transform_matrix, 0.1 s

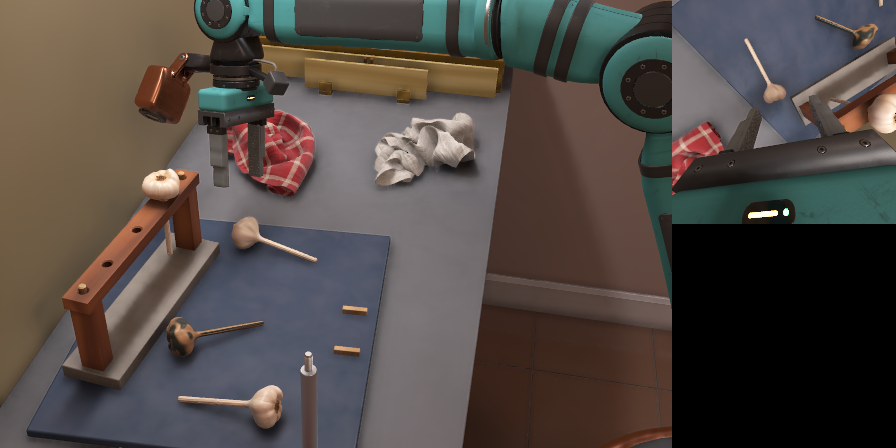R 776 172 132, -19 29 -94, 1 96 29, 68. Camera 75 994 822, 44 -68 -59, -83 -55 0
matrix: -0.981 0.009 -0.193 0.776 -0.048 0.957 0.286 0.172 0.187 0.290 -0.939 0.132; gripper: 0.068

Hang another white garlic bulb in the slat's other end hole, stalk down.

matrix: -0.972 -0.205 -0.117 0.776 -0.222 0.963 0.152 0.171 0.082 0.174 -0.981 0.096
